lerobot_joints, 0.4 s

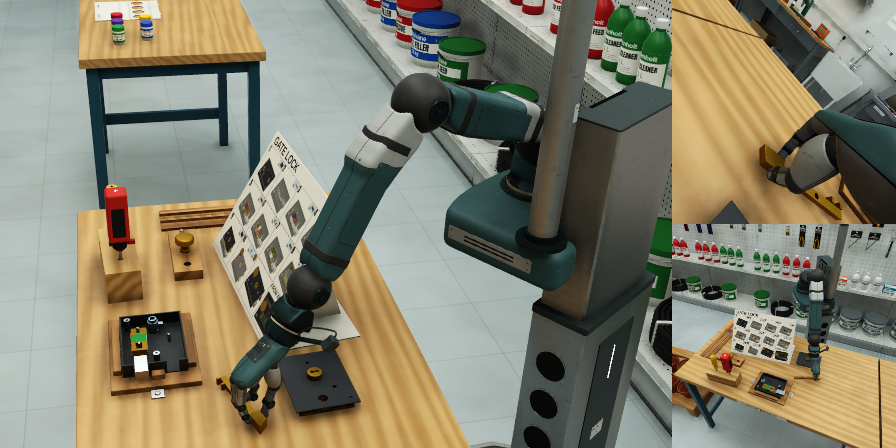R joints -78 61 88 -6 5, 171 635 19, -5 2 -100, 27 96 0, 5, tips 15 33 124, 15 61 125, 6 44 70. Torso joints 695. Base. Camera -753 1470 1080, 59 -65 -48, -73 -69 3
{"j1.pos": -78.5, "j2.pos": 60.9, "j3.pos": 88.4, "j4.pos": -6.4, "j5.pos": 5.3, "grip.pos": 5, "thumb_x.pos": 15.5, "thumb_y.pos": 32.5, "thumb_z.pos": 124.0, "index_x.pos": 15.4, "index_y.pos": 61.2, "index_z.pos": 125.3, "middle_x.pos": 6.0, "middle_y.pos": 44.0, "middle_z.pos": 69.6, "t1.pos": 695.3, "forward.pos": 0.0, "left.pos": 0.0, "turn_left.pos": 0.0}

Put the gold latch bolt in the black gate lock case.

{"j1.pos": -78.4, "j2.pos": 59.0, "j3.pos": 89.5, "j4.pos": -5.6, "j5.pos": 5.2, "grip.pos": 0, "thumb_x.pos": 19.2, "thumb_y.pos": 63.2, "thumb_z.pos": 110.3, "index_x.pos": 21.5, "index_y.pos": 30.9, "index_z.pos": 110.6, "middle_x.pos": 6.0, "middle_y.pos": 44.0, "middle_z.pos": 66.3, "t1.pos": 695.4, "forward.pos": 0.0, "left.pos": 0.0, "turn_left.pos": 0.0}
